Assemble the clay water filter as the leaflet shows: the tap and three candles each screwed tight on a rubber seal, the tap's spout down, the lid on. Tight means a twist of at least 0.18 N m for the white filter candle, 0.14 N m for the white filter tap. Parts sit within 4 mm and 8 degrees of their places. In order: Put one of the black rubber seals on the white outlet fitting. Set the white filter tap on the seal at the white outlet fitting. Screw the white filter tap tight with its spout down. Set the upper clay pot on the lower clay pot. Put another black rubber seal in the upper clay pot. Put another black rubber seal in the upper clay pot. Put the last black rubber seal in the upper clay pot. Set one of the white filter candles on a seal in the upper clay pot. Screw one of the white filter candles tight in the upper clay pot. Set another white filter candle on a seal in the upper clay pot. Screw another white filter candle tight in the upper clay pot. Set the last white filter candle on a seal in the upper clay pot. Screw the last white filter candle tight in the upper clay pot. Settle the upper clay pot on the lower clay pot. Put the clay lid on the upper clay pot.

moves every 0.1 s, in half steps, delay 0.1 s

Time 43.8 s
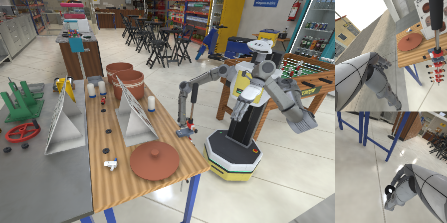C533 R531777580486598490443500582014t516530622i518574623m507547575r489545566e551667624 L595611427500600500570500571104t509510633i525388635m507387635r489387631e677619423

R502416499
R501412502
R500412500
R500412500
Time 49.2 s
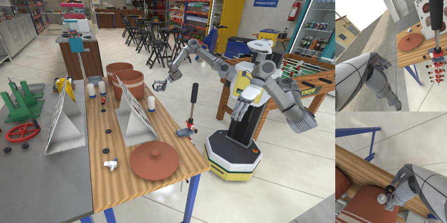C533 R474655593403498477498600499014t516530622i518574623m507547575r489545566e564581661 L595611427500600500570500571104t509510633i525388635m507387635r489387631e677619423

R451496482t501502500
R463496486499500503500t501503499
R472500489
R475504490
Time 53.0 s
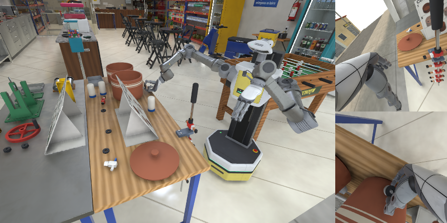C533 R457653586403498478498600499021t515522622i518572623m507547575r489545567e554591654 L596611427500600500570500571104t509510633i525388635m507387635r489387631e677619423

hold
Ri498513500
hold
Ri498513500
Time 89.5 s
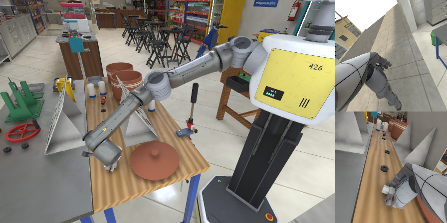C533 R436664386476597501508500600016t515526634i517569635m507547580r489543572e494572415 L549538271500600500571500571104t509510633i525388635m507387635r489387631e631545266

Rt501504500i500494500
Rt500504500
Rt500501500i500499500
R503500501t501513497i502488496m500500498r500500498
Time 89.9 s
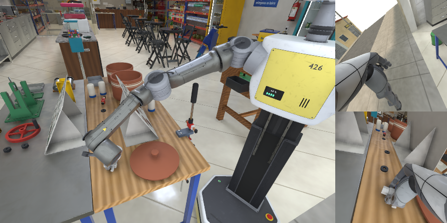C533 R436664386476597502508500600012t515528634i517565636m507547580r489543572e494572415 L549537271500600500571500571104t509510633i525388635m507387635r489387631e631545266

Rt503527491i505476489m500500496r500500497
Rt504537485i507466482r500500497
Rt504536485m500500497r500500497
Rt504536485i500467482m500500497r500500497
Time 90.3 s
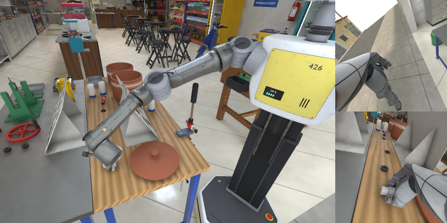C533 R436664386476597501508500600009t515530634i521563635m507547577r489543569e494572415 L549538271500600500571500571104t509510633i525388635m507387635r489387631e631545266

Rt505536486i505467483m500500497r500500497
Rt505536485m500500497r500500497
Rt505536485m500500497r500501497
Rt505536485m500500497r500501497
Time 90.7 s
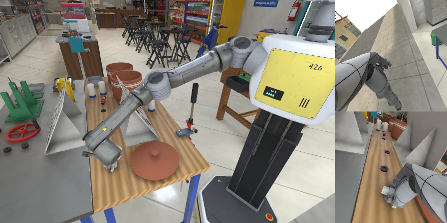C533 R436664387476597502508500600009t515530634i517564635m507547573r489543565e494572415 L549537271500600500571500571104t509510633i525388635m507387635r489387631e631545266

Rt505536485m500500497r500501497
Rt505536485m500500497
R503494501t505536485m500500497r500501498
R503488501t505536485m500501498
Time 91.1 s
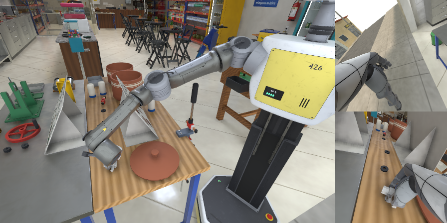C533 R436664387476597502508500600009t515530634i517564635m507548570r489545562e494572415 L549537271500600500571500571104t509510633i525388635m507387635r489387631e631545266

R502476499t504531489i506472487m500501498r500501499
R504460499t503523493i504479492m500501498r500501499
R504440499t502517495i503485494
R503424501t502519495i503483494r499501499
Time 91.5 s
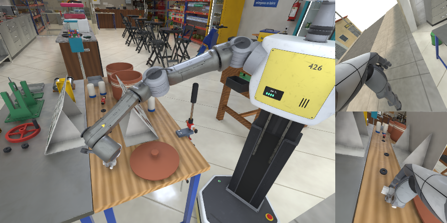C533 R436658386476597502508500600010t515530634i518564635m507549567r489546560e492569418 L549538271500600500571500571104t509510633i525388635m507387635r489387631e631545266

R503412501t503522493i503479491
R503404501t503526491i504475489m500500501
R502402499t504530489i505472487r500500501
R504402499t504533487i505469485
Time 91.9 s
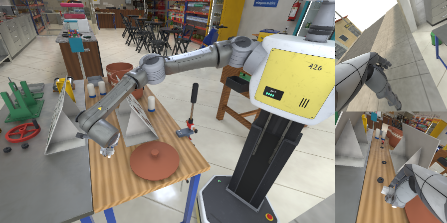C533 R436639387475597501508500600010t515530634i517564635m507549567r488547559e488557425 L549537271500600500571500571104t509510633i525388635m507387635r489387631e631545266

R504400499t505536485i507466483
R502400499t505536485
R503402501t504536485
R502402499t505535485e498436505 Le494500502
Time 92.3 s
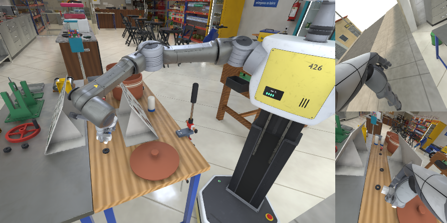C533 R436617386476597501508500600009t515531634i517564635m507549567r489547560e486545430 L549537271500600500571500571104t509510633i525388635m507387635r489387631e631545266

R502402499t505535485e501422497
R504406499t504534487i506467484e507416495
R504416501t504533487e509426495
R503430501t505535485i507465482e509444495
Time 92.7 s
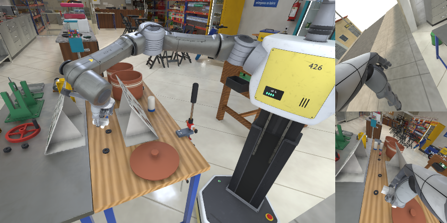C533 R436597386476597501508500600009t515531634i517565635m507549567r489547560e486529431 L549538271500600500571500571104t509510633i525388635m507387635r489387631e631546266

R502452499t504534486i506467483e507464495
R502474499t503526491i504474489m500500499r500500499e504482494
R502488499t502517495i503482493r500501499
Rt502516496i503483494
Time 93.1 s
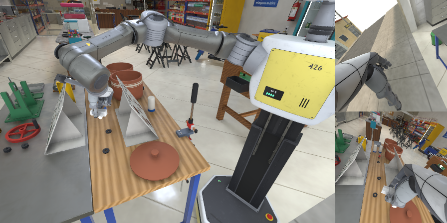C533 R436588387476597502508500600010t515531634i518565635m507549567r489547560e488519430 L549538271500600500571500571104t509510633i525388635m507387635r489387631e631546266

Rt502516496i502483494
Rt502517495m500500501r500499500
hold
R504498501 B495498500
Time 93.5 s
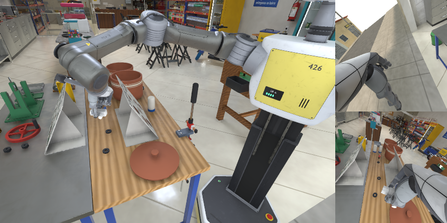C533 R436588387476597502508500600010t515530634i517565635m507549567r489547560e488519430 L549537271500600500571500571104t509510633i525388635m507387635r489387631e631546266

B488495500
B480491500
B474488500
B468486501
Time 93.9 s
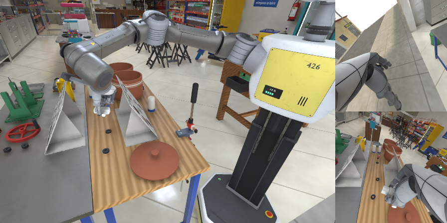C533 R438589393476597502508500600010t515530634i517565635m507549567r489547560e490519435 L552538276500600500571500571104t509510633i525388635m507387635r489387631e633546271

B462484501
B456481500
B451478500
B446476500
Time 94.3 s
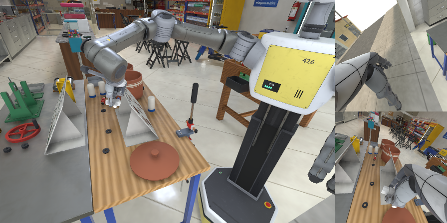C533 R446589410476597502508500600010t515530634i517565635m507549567r489547560e496519453 L559538294500600500571500571104t509510633i525388635m507387635r489387631e639545287

B442475500
B439474501
B437473501
B435472500
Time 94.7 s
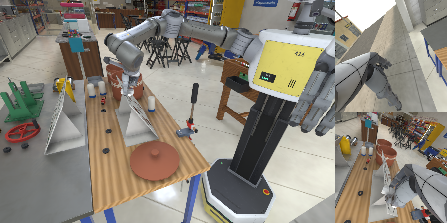C533 R456588436476597502508500600010t515530634i517565635m507549567r489547560e506519478 L569538321500600500570500571104t509510633i525388635m507387635r489387631e649545313

B435471500
B435471501
B435472501
B437472500
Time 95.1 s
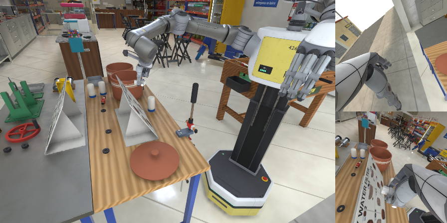C533 R467588465476597502507500600010t515530634i517565635m507549567r489547560e517519506 L581537350500600500570500571104t509510633i525388635m507387635r489387631e661545342

B440473500
B442475501
B446477501
B451479500
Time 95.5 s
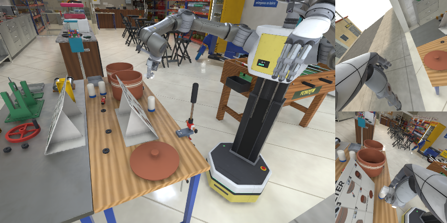C533 R477589491476597502507500600010t515530634i517565635m507549567r489547560e528519533 L591538376500600500570500571104t509510633i525388635m507387635r489387631e671545369

B456481500
B461483500
B467485500
B474488500
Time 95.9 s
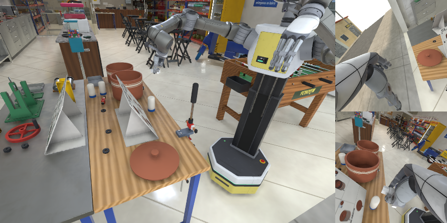C533 R485588510476597502507500600010t515530634i517565635m507549567r489547560e535519553 L599537395500600500570500571104t509510633i525388635m507387635r489387631e679545389

B481492500
B488495500
hold
hold
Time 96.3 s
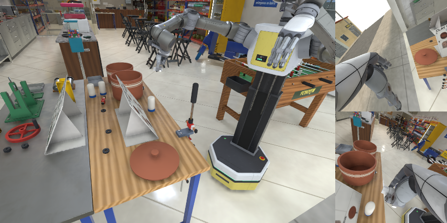C533 R488588518476597501507500600010t515530634i517565635m507549567r489547560e539519562 L602537403500600500570500571104t509510633i525388635m507387635r489387631e683546398

hold
hold
hold
hold
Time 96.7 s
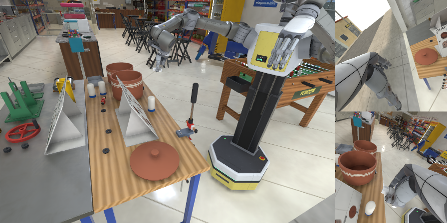C533 R487589517476597502507500600010t515530634i517565635m507549567r489547560e539519562 L601538402500600500570500571104t509510633i525388635m507387635r489387631e683545398

Rt502517495
Rt502517495
Rt502517495
Rt502517495
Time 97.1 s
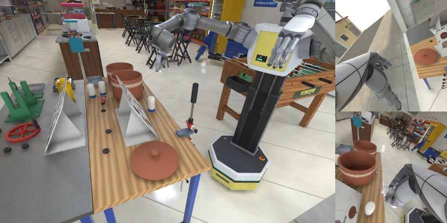C533 R487588517476597502507500600010t515530634i517565635m507549567r489547560e539519562 L601538402500600500570500571104t509510633i525388635m507387635r489387631e683545398

Rt502517495
Rt502517495
R503498503t502517495
R504504511500498500500t502517495
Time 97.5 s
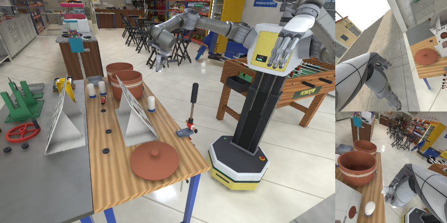C533 R487588517476597502507500600010t515530634i517565635m507549567r489547560e539519562 L601538402500600500570500571104t509510633i525388635m507387635r489387631e683545398

R503512525500496500500t502517495
R503526548500492500500t502517495
R503538571500488500500t502517495
R501550591500486500500t502519494i503482493r500500501
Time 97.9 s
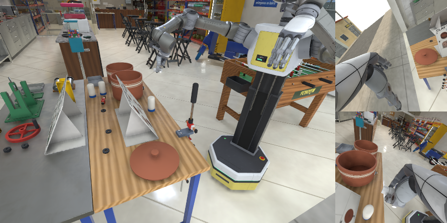C533 R487593525476597501503500600010t515530634i517565635m507549567r489546560e538519568 L601538402500600500570500571104t509510633i525388635m507387635r489387631e683545398

R501556602500484500500t503523493i504478491
R501560606500482500500t503526491i504475489
R502558604500482500500t503529489i504472487
R501558602500484500500t504533487i503469484
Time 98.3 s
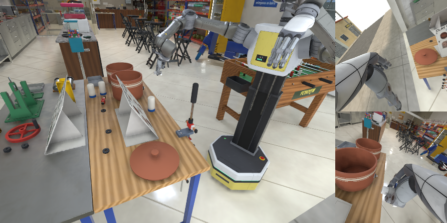C533 R487606547476597497490500599009t515531634i523564636m507549568r489547560e540521587 L601538402500600500570500571104t509510633i525388635m507387635r489387631e683545398

R502558604500484500500t505535486i500466482
R502558606500482500500t505535486
R502558606500482500500t505536485
R502558604500482500500t505536485i507467483
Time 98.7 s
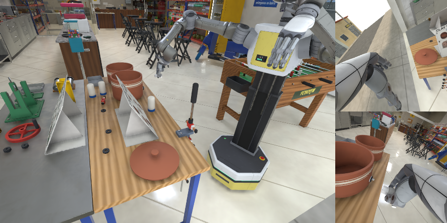C533 R486620569477597494477500597010t515531634i517564635m507549567r489547560e544523604 L601538402500600500570500571104t509510633i525388635m507387635r489387631e683545398

R501558602500484500500t505536485
R502558597498484501500t505536485
R500560587499486503500t505536485
R495560563501490502500t505536485i507466483e495522498
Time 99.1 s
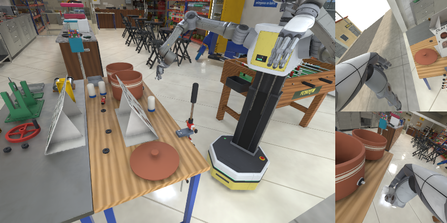C533 R486634591478597491465500594009t515531634i517564635m507549567r489547560e549525615 L601538402500600500570500571104t509510633i525388635m507387635r489387631e683546398

R486560537500492500500t505536485
R470554507t505536485
R462548488t505535485
R458540479t505535485
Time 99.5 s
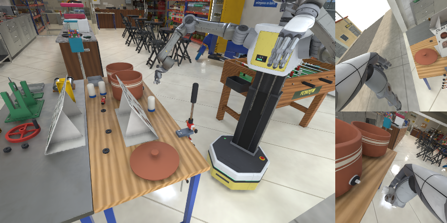C533 R481647597478597490460501592009t515531634i517564635m507549567r489547560e547531613 L601538402500600500570500571104t509510633i525388635m507387635r489387631e683546398

R459532481t505535485
R469520484t505535485
R481510488t505535485
R491502493t505535485
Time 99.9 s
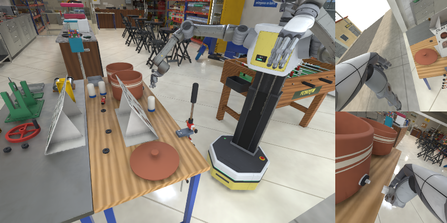C533 R473654594478597490460501592009t515531634i517564635m507549567r489547560e543539605 L601538402500600500570500571104t509510633i525388635m507387635r489387631e683546398

R499498496501500502500t503527490i505473488r500500499
Rt502519494i503480492m500500499r500501499
Rt502516496i503483494
R503498501t502516495
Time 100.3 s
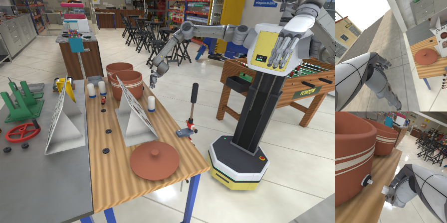C533 R472655593478597490460500592010t515531634i517565635m507549567r489547560e542541604 L601538402500600500570500571104t509510633i525388635m507387635r489387631e683546398

Rt502517495i503484494
hold
hold
hold
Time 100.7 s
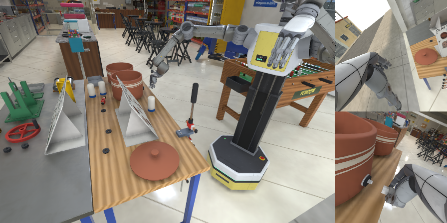C533 R471655593478597490460500592010t515530634i517565635m507549567r489547559e542541604 L601538402500600500570500571104t509510633i525388635m507387635r489387631e683546398

hold
R490496495498504501500
R477494489498508501500
R474494488498508501500
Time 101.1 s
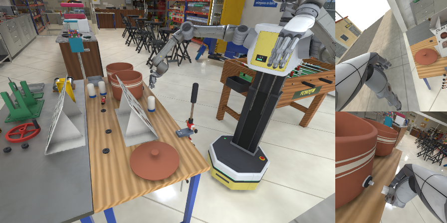C533 R470655592477597490462501593010t515530634i517565635m507549567r489547559e542541603 L601538402500600500570500571104t509510633i525388635m507387635r489387631e683546398

R476496487498506501500t503521494i503480492m500500501r500499501
R481496490t503524492i503476490
R487496494t502517495i502483494
R493496498t503517495
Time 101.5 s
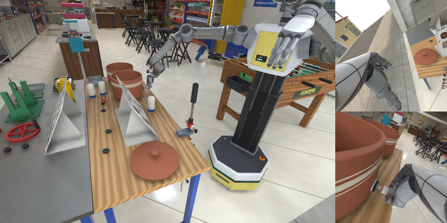C533 R464654590477597490466502594010t515530634i517564635m507549567r489547560e541545599 L601538402500600500570500571104t509510633i525388635m507387635r489387631e683546398

R497498499t502517495
Rt503517495
Rt502517495
R501496497
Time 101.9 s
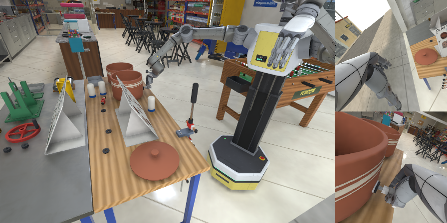C533 R463655590477597490466501594010t515530634i517565635m507549567r489546560e540546598 L601538402500600500570500571104t509510633i525388635m507387635r489387631e683546398

R501494497
R501492497
hold
R502496499
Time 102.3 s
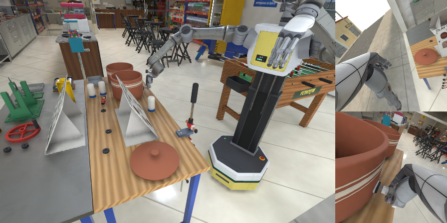C533 R463654589477597490466501594010t515530634i517565635m507549567r489546560e540546598 L601538402500600500570500571104t509510633i525388635m507387635r489387631e683546398

R502498499
R499498498
R494498496
R492496496
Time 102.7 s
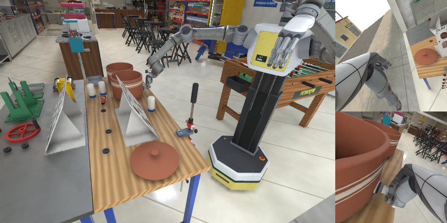C533 R462654589477597490466501594010t515530634i517565635m507549567r489546560e540546598 L601538402500600500570500571104t509510633i525388635m507387635r489387631e683546398

R494496496t502517496
Rt502517496
R499494496t502520494i503479492
Rt503524492i505476490
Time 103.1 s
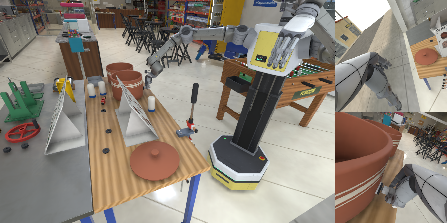C533 R461654589477597490466501594010t515530634i517565636m507549567r489546560e540547596 L601538402500600500570500571104t509510633i525388635m507387635r489387631e683546398

Rt503527490i505473488
Rt504530489i505469486
Rt504534486i498467482
Rt503527490i501471486
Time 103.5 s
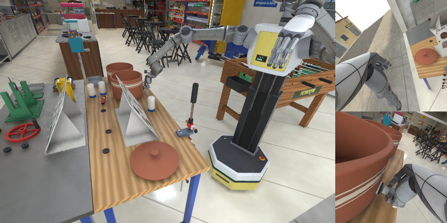C533 R460654589477597490466501594009t515531634i519565636m507549567r489546560e540547596 L601538402500600500570500571104t509510633i525388635m507387635r489387631e683546398

Rt501510498i503489497
Rt500499500i504500500
Ri503500500
R502496499t500499500i502500500
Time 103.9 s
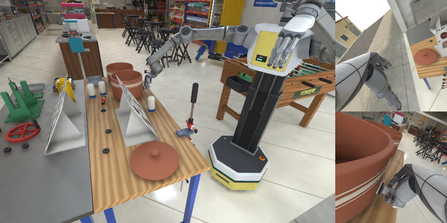C533 R460654589477597490465501594011t515530634i521566636m507549568r489546560e540547596 L601538402500600500570500571104t509510633i525388635m507387635r489387631e683546398

Ri501500500
Rt500497499i501502499
Rt499493499i499509499m500499504r500499503
Rt498490500i497514499m500498507r500499506
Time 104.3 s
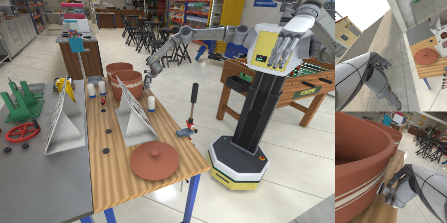C533 R460654588477597490466501594014t515528634i523568636m507549568r489546560e540547596 L601538402500600500570500571104t509510633i525388635m507387635r489387631e683546398

Rt498491501i495514500m500498508
Rt499495501i496507500m499499508r500499506
Rt500499500i497502500r501499505
R504494501t500502500i498500500m500501504r501498504
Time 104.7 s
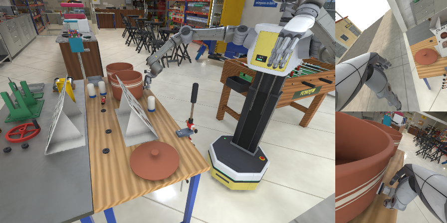C533 R460654588477597490466501594030t513518634i518582635m507546577r489545568e540547596 L601538402500600500570500571104t509510633i525388635m507387635r489387631e683546398

R507488502
R510480503t500501500i499500500r500499501
R515466505
R520456508
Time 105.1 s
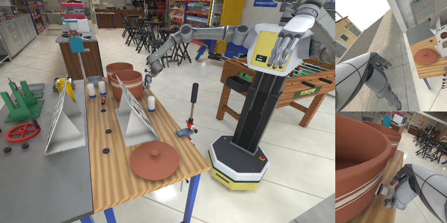C533 R461652589477597490466501594029t514520634i517582635m507547580r489543571e540545597 L601538402500600500570500571104t509510633i525388635m507387635r489387631e683546398

R528450511
R533452514
R529460511
R522474509
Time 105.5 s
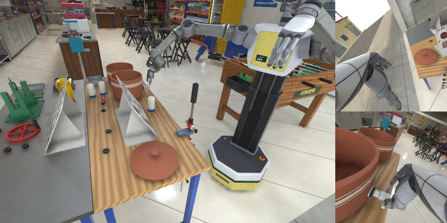C533 R467642591476597490466501594029t514520634i516582635m507547580r489543571e543536605 L601538402500600500570500571104t509510633i525388635m507387635r489387631e683546398

R512486504
hold
hold
hold
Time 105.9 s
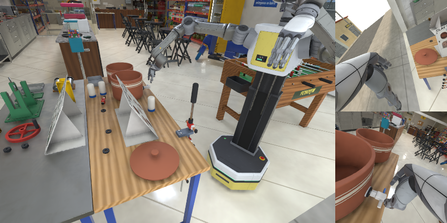C533 R468640592477597490466501594029t514520634i516582635m507547580r489543571e544533608 L601538402500600500570500571104t509510633i525388635m507387635r489387631e683546398

R504496501
hold
hold
B500494492
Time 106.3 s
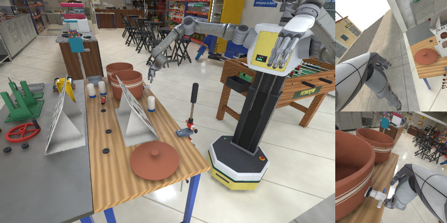C533 R469640592477597490466501594029t514520634i516582635m507547580r489543571e544533608 L601538402500600500570500571104t509510633i525388635m507387635r489387631e683546398

B501483478
B502472463
B502461449
B502453439
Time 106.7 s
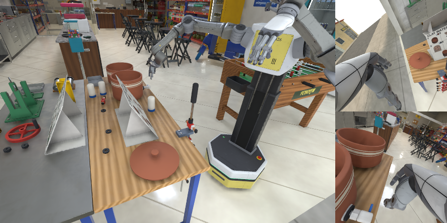C533 R467639615476597493474501596029t514520634i516582635m507547580r489543571e543533621 L584538414500600501576500565104t509510633i525388635m506387635r489387631e668546403

B502449433
B502448432
B502451435
B502457442
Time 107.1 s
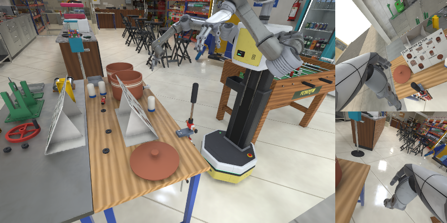C533 R469640675475597497493502600029t514520634i516582635m507547580r489543571e545533663 L543538456501600500587500549104t509510633i525388635m507387635r489387631e626545425

B501465453
B501476468
B501489485
hold
